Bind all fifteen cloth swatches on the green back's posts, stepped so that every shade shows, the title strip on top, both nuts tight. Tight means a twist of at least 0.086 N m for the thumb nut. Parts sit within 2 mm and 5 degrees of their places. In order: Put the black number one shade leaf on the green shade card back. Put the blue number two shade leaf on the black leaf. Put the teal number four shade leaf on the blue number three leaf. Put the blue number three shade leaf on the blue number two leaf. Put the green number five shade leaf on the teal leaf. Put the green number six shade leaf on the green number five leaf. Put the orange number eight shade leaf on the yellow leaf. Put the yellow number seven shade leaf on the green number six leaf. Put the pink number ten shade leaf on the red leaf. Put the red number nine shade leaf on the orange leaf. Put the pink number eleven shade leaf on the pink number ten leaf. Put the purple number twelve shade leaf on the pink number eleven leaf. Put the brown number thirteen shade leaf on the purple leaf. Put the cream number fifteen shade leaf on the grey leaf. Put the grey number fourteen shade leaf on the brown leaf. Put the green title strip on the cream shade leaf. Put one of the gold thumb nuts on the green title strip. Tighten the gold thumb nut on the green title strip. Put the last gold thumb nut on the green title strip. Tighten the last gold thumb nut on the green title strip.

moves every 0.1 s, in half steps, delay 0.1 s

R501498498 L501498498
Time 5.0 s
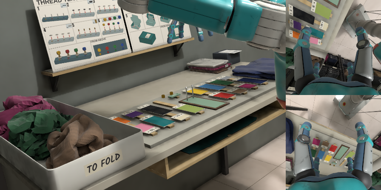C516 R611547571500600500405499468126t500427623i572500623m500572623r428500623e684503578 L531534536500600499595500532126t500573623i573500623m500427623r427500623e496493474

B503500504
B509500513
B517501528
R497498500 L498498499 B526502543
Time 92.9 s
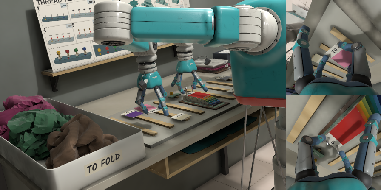C516 R532593598500600500424500435057t500465623i594500611m500534623r408500612e592532640 L496587531500600500408500461042t500527622i576500622m500472622r420500620e478511467

R531452513i502500498 L543492577500596500500
R559462526t500501500i502500498r498500498e549470538 L544496581502604501500
R582484536e568480546 L546498580502606501500
R592502540i502500498 L544498578502610501500
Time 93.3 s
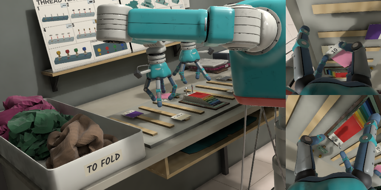C516 R540585602500600500424500435058t500465623i593500612m500536623r404500608e602527647 L505585549500600499406500534042t500527622i576500622m500472622r419500620e479513486

R596512541i502500498 L544498578502612501500
R595514542i504500496 L544496581502612501500
R595514542 L543496580500610500500e532510581
R596514541 L543498577500610500500e537508580
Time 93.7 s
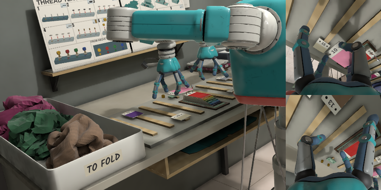C516 R561588612500600500424500435057t500465623i592500613m500536623r404500608e622527656 L515586567500600500461500592042t500527622i576500622m500472622r419500620e485516505

R596516541 L544498578502606501500
R593516541 L543496580503600500500
R587518539 L543496580503592500500
R576520534 L543498577502584501500
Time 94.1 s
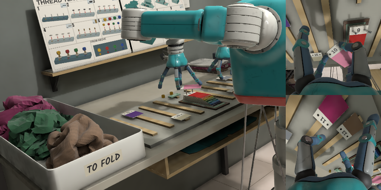C516 R581592621500600500424500435057t500465623i592500612m500536623r404500608e646525658 L524586584500600500537500593042t500527622i576500622m500472622r419500620e495519521

R550524521 L539498569502572501500
R525524510 L534502559502556501500
R509518502 L521512538502532501500
R503508500 L508518515
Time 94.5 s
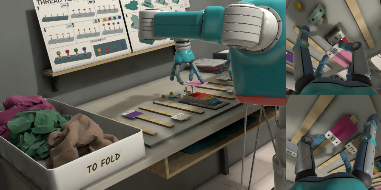C516 R590597625500600500424500435057t500465623i592500612m500536623r404500608e653524657 L531586597500600500574500567042t500527622i576500622m500472622r419500620e504521531

R501502498 L500512503
L500502500
hold
hold
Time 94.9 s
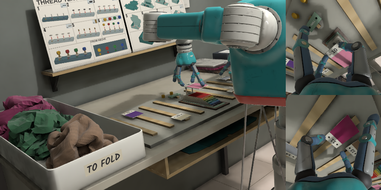C516 R591598625500600500424500435057t500465623i592500612m500536623r404500608e653525657 L532589600499600500577500564042t500527622i576500622m500472622r419500620e507523533

hold
L501498498
R500502500 L501500498
R500506500 L501502498500502500500
R500508500 L501504498
R500508500 L501506498
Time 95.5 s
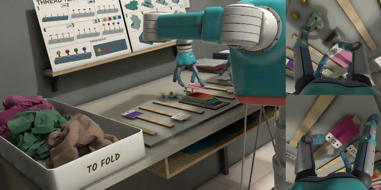C516 R590600626500600500424500435057t500465623i592500612m500536623r404500608e653526657 L532590600500600500578500563042t500527622i576500622m500472622r419500620e506523533

R500508500 L500506497
R500508500500502500500 L500504497
R500508500 L501504498
R503508500 L503504503
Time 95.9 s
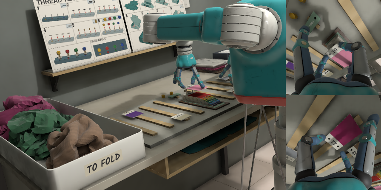C516 R590602626500600500424500435057t500465623i592500612m500536623r404500608e653528657 L532591599500600500578500563042t500527622i576500622m500472622r419500620e506524533

R503506500 L502502504
L498500499
L500500497
L504502495
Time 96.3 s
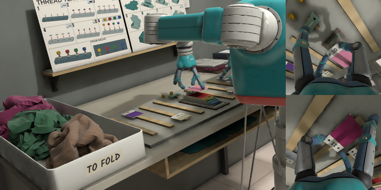C516 R590603626500600500424500435057t500465623i592500612m500536623r404500608e653528657 L532592600500600500578500563042t500527622i576500622m500472622r419500620e507524533

hold
R501498498 L500500500
hold
hold
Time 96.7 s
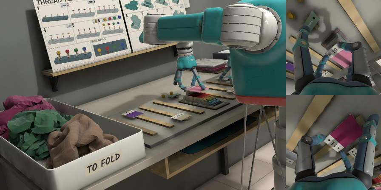C516 R590603626500600500424500435057t500465623i592500612m500536623r404500608e653528657 L532593599500600500578500563042t500527622i576500622m500472622r419500620e507525533

hold
Rt500507500m500493500 L501510498
R501498498t500505500m500495500 L501520498
Rt500504499i503500497m500492498r502500501 L500520500
